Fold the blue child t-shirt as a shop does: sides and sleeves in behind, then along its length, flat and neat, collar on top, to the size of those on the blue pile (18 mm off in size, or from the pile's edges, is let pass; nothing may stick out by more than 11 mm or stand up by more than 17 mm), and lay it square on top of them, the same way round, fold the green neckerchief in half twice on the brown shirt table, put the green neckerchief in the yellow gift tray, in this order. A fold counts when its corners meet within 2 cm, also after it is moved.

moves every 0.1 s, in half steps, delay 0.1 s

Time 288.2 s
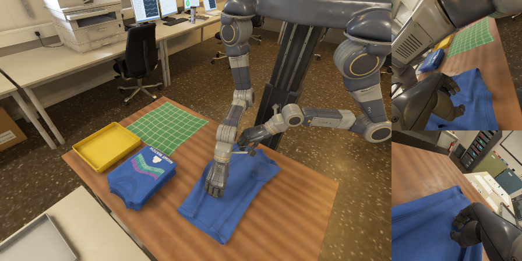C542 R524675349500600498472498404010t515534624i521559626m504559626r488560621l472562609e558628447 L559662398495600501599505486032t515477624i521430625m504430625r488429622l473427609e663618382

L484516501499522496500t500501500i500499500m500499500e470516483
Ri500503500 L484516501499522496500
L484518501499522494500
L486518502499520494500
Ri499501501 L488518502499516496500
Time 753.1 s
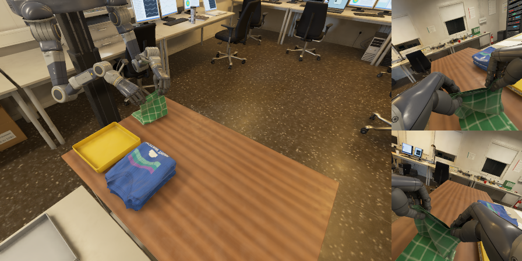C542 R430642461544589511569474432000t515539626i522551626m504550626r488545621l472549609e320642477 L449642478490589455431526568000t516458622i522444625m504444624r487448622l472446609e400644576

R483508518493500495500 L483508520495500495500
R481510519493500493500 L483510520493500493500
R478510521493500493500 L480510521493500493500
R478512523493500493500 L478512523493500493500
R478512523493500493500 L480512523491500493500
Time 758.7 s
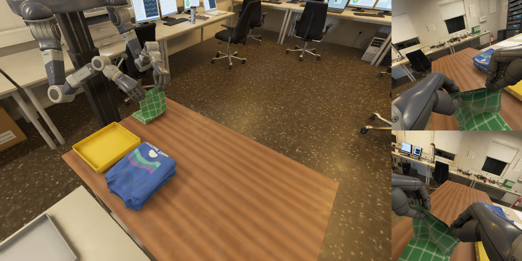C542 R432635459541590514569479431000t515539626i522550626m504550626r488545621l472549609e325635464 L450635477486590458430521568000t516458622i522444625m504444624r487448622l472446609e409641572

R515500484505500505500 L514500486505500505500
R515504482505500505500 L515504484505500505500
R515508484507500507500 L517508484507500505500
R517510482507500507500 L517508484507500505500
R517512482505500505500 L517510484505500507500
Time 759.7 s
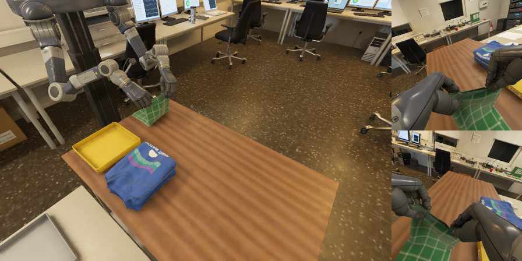C542 R441640450531592524571494430000t515539626i522550626m504550626r488545621l472549609e334628456 L459640468477592468429506570000t516458622i522444625m504444624r487448622l472446609e419633563

R507508491504500503500 L507508491504500503500
R505506495502500502500 L505506495
R503504496 L502504498
R498500502 L500500502
R495498505498500498500 L497496506
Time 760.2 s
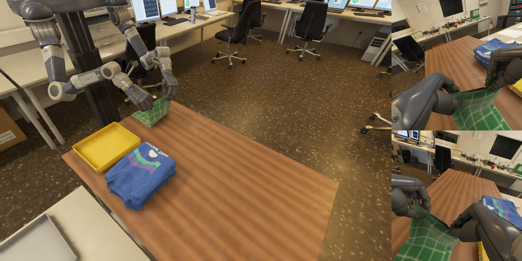C542 R442642449530592525571496430000t515539626i522550626m504550626r488545621l472549609e335627456 L460642466475592470429504570000t516458622i522444625m504444624r487448622l472446609e421632562

R491496509495500495500 L492496511496500497500
R488496512493500495500 L488496512493500495500
R486496514493500495500 L485496516493500493500
R483496516493500493500 L485494518493500491500
R483494518491500493500 L485494518491500491500
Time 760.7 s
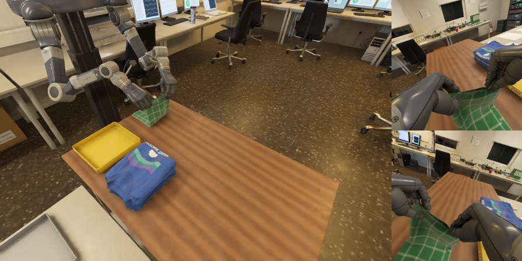C542 R440641451535591520571489430000t515539626i522550626m504550626r488545621l472549609e331630459 L458641469480592465429511570000t516458622i522444625m504444624r487448622l472446609e416636566

R483496518491500493500 L485496518491500493500
R483498518491500491500 L483498518491500493500
R483498516493500491500 L483498516491500493500
R483500516493500493500 L485500518493500493500
R485504518491500493500 L485504518493500493500
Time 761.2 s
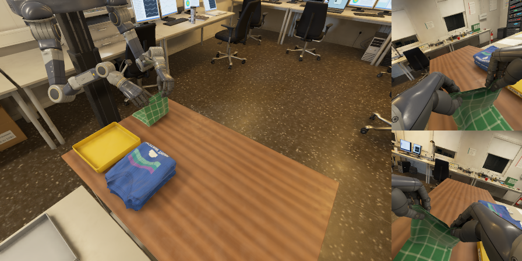C542 R436641455542590514569478432000t515539626i522550626m504550626r488545621l472549609e325636466 L454641473487590458431522568000t516458622i522444625m504444624r487448622l472446609e409641572

R483510516491500493500 L485508518491500493500
R483512518491500493500e472520534 L483512518491500491500
R483516518491500493500e472520538 L483516518491500491500
R483516516491500491500 L483516518491500493500
R483518516491500491500 L483516518493500493500
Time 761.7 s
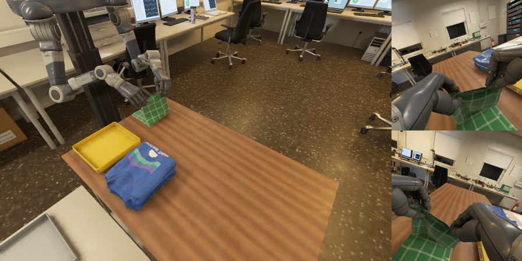C542 R432645459549587506567467434000t515539626i522550626m504550626r488545621l472549609e317642477 L450644477494587451433533566000t516458622i522444625m504444624r487448622l472446609e398645579

R483516518493500493500 L485516516493500493500
R483518518493500495500 L485516516493500493500
R483518516493500495500 L485516516493500493500
R483518516495500493500 L485518516493500493500
R485516516495500493500 L485518516493500495500
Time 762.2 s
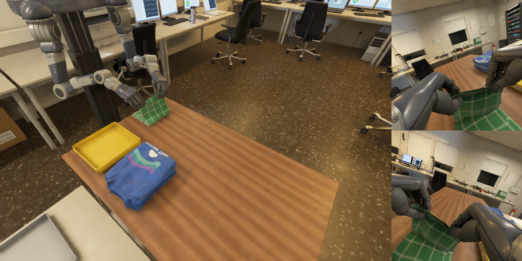C542 R428649463555584501565459436000t515539626i522550626m504550626r488545621l472549609e311646496 L446649481500584445435542564000t516458622i522444625m504444624r487448622l472446609e387647584

R485518516493500495500 L485518516495500495500
R486518514493500495500 L485518516495500495500
R486518514495500495500e506490588 L485518516495500495500
R486518514495500495500e503488573 L485518516495500495500
R486516512497500495500e496488554 L488516514497500495500
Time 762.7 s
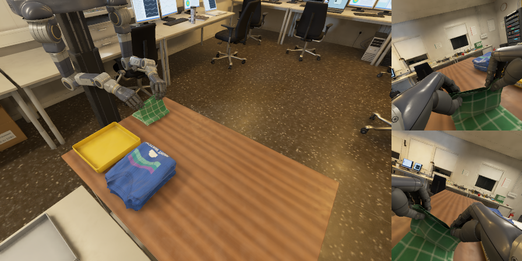C542 R425654467559581497562452439000t515539626i522550626m504550626r488545621l472549609e311645520 L442654485504581441438548562000t516458622i522444625m504444624r487448622l472446609e377646589

R486516512497500495500 L488516512497500495500
R486516512496500497500 L488516512496500497500
R486516512496500497500 L488516512496500497500
R488516512496500497500 L488514512496500497500
R488516514496500497500 L488516514496500497500
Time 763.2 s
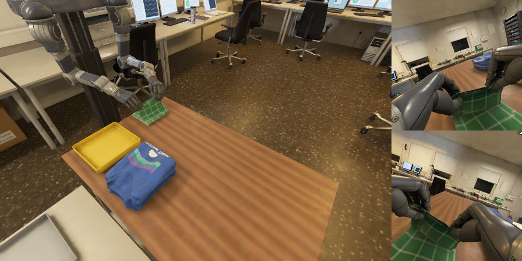C542 R422659470561579494561448440000t515539626i522550626m504550626r488545621l472549609e308642528 L439659488506579438439552560000t516458622i522444625m504444624r487448622l472446609e370645592

R486516514496500497500 L488516514496500497500
R486516512496500497500 L488514512499500496500
R488514510 L488514510499500496500
R489514508498500498500 L490512511
R491512509498500498500 L490510511498500500500
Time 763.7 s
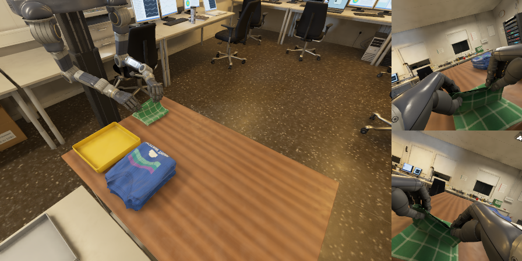C542 R419663473563577492560445441000t515539626i522550626m504550626r488545621l472549609e303640530 L437663491509577437441555559000t516458622i522444625m504444624r487448622l472446609e364644594

R491508507 L493508509498498498500
R493506505 L495506507
R495504503498500498500 L495504505498500500500
hold
hold
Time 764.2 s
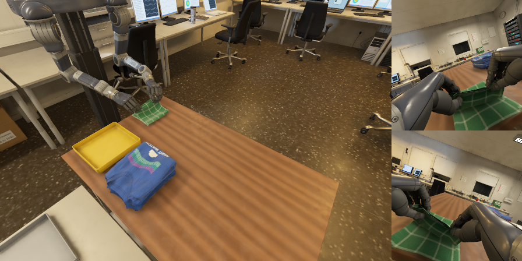C542 R418665474564576492559444442000t515539626i522550626m504550626r488545621l472549609e301640530 L435665492509576436441556558000t516458622i522444625m504444624r487448622l472446609e363643596

hold
R498498502
R495500503502500502500 L498500502
R493502503 L495502503502500500500
R493504503502500502500 L493506505504500503500
R493508505502500502500 L493506507
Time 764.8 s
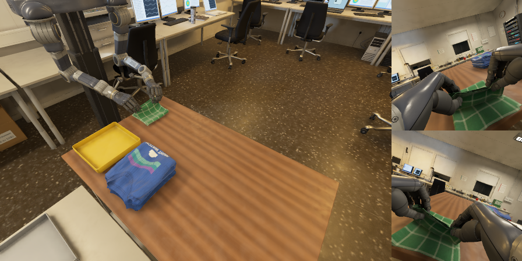C542 R417665475563577493560445441000t515539626i522550626m504550626r488545621l472549609e301640531 L435666492509577437440555559000t516458622i522444625m504444624r487448622l472446609e362643596

R491508507502500502500 L493506507502500502500
R491508507504500503500 L491508507503498505500
R491508505503498505500 L491508509503498505500
R491510505503498505500 L491508507504500503500
R491508505504500503500 L491508507504500503500
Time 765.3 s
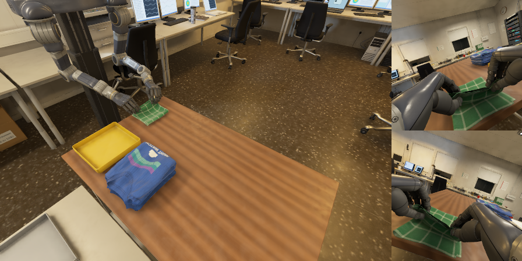C542 R415668476561579496562449440000t515539626i522550626m504550626r488545621l472549609e300639531 L433668494507579439438551560000t516458622i522444625m504444624r487448622l472446609e360643596

R491508507504500503500 L491508507504500503500
R491508507503500505500 L493508507504498503500
R493508507 L493506507504498503500
R493506505502498502500 L493504505502500502500
L495502503
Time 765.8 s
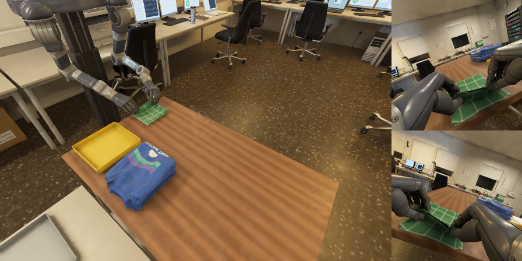C542 R413671478559581498564453439000t515539626i522550626m504550626r488545621l472549609e299639532 L431670495505581441436548560000t516458622i522444625m504444624r487448622l472446609e358642597

R496500499 L497502504
hold
R498500502
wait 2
R500496500 L500496500
R503492496 L502492498
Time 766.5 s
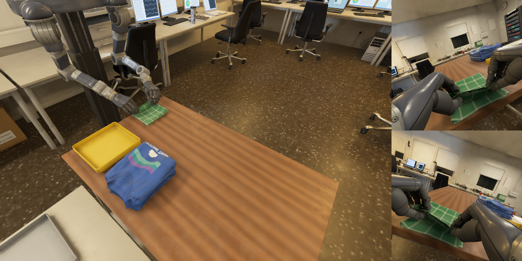C542 R413671478558581499564453440000t515539626i522550626m504550626r488545621l472549609e299639532 L431671496505581442436548561000t516458622i522444625m504444624r487448622l472446609e358642597

R505486493 L505486495502500502500
R506482491 L505480493
R508476489 L507474493500498500500
R510472487502500500500 L509472491500498500500
R512470488502498502500 L512470490
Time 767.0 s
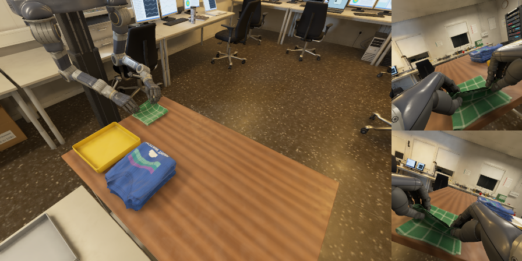C542 R415666475558581499564453439000t515539626i522550626m504550626r488545621l472549609e302640531 L432666494505581442435547561000t516458622i522444625m504444624r487448622l472446609e361643594

R514468486 L512470488
R515468484 L512468488502498500500
R512470486502498500500 L512468488502498502500
R515468484502498502500 L512468488502498502500
R517466484504498503500 L514466486504498503500
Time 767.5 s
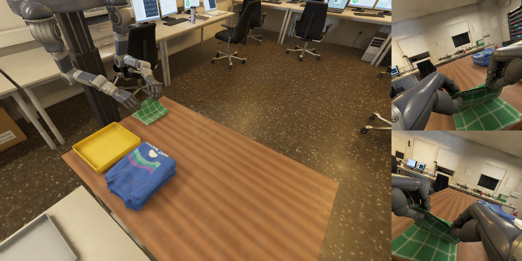C542 R419658472557582501566455440000t515539626i522550626m504550626r488545621l472549609e307643523 L436658490504582443434545560000t516458622i522444625m504444624r487448622l472446609e368645591

R519464481505498505500 L517464484505498505500
R520462479507498507500 L517462482505498507500
R520462479507498509500 L517462480507498509500
R520464479507498509500 L519462481509498509500
R522466479509498509500e522490372 L521466481509498509500
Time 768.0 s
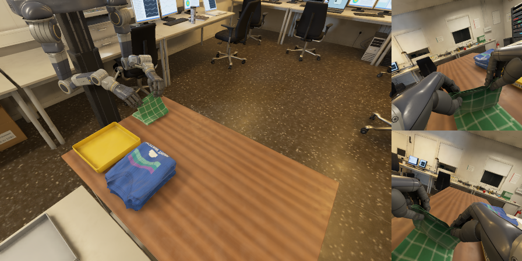C542 R425649466552585506570463439000t515539626i522550626m504550626r488545621l472549609e312646497 L441649485500585448430537561000t516458622i522444625m504444624r487448622l472446609e384647586

R522470479509498509500e527480381 L519468481509498509500e577492476
R522472479509496509500 L519470483509498509500e574488477
R522474479509496509500 L519474483507498509500
R522474479507498509500 L519476481507498509500
R522476479507498509500 L519476481509496509500
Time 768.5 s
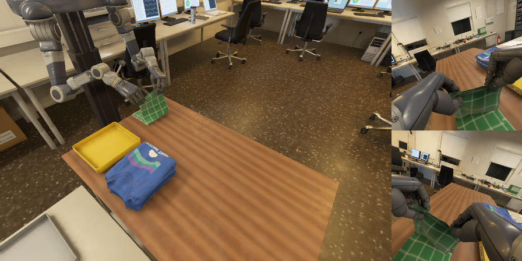C542 R431641460543589515574474438000t515539626i522550626m504550626r488545621l472549609e321640471 L447641480493589454426526562000t516458622i522444625m504444624r487448622l472446609e403643579

R522478479507496509500 L519478483509496509500
R520482479507496507500 L519480483507498507500
R517486482507498507500 L519484483505500507500
R517490482507500507500 L517490484505500507500
R517496484505500507500 L514498486505498507500
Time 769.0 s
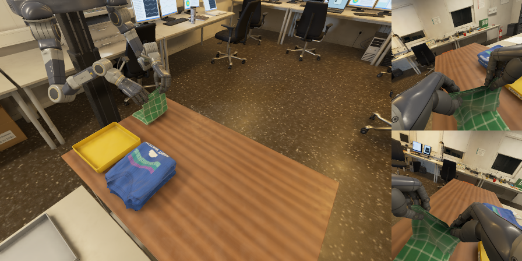C542 R436637455536591521577484438000t515539626i522550626m504550626r488545621l472549609e328633462 L452637475487591460423517562000t516458622i522444625m504444624r487448622l472446609e414639573

R515502484505500507500 L514502486505500507500
R514508486505500505500 L514506488505500505500
R514510486503500505500 L516510488505500505500
R514512486503500505500 L514512488503500505500
R514514486503500505500 L514512488503500505500
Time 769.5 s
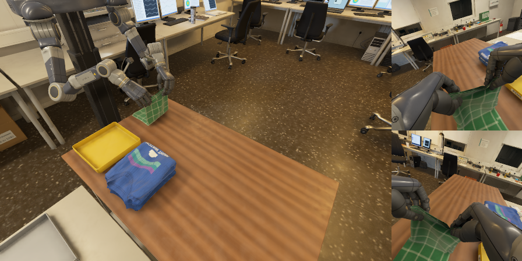C542 R441639451530592526578492438000t515539626i522550626m504550626r488545621l472549609e334628457 L456639471481592465422508562000t516458622i522444625m504444624r487448622l472446609e420634568

R512514490503500505500 L512514490503500505500
R507510491 L509512491
R505508493502500502500 L505508495502500502500
R503506496 L502504498
R498500502498500498500 L498502502498500498500
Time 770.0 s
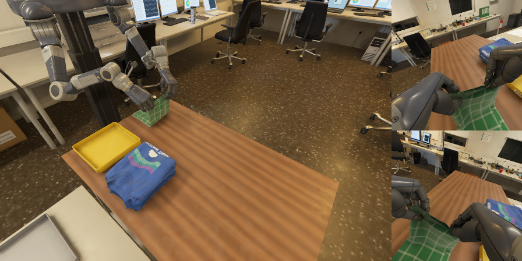C542 R444642448527592529578497438000t515539626i522550626m504550626r488545621l472549609e337626456 L459642468478592467422504562000t516458622i522444625m504444624r487448622l472446609e422632566

R493498505497500495500 L493498505497500495500
R488498510495500495500 L490496511495500493500
R486496514493500493500 L488496514493500493500
R483496516491500491500e476518512 L483496518491500491500
R483496518490500488500e473520516 L483496518492498489500
